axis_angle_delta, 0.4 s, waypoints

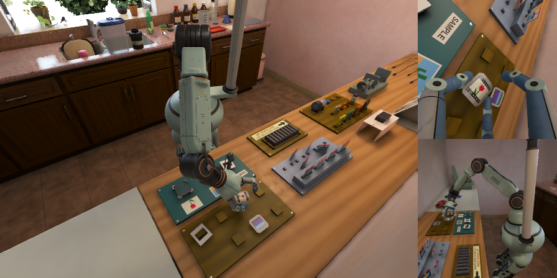R 544 84 65, 0 65 -76, 87 38 32, 58, tips 0 -38 146, 32 18 147, -32 19 147. Base. Camera 904 -124 694, -72 15 -68, 20 98 1

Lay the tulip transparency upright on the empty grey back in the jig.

position: -4.0 -9.1 -0.1; rotation: -0.02 0.01 -1.00 29.0; gripper: 5.5; thumb: 0.0 0.0 0.0; index: -0.2 -0.1 0.0; middle: 0.2 -0.1 0.0
base: 0.0 0.0 0.0
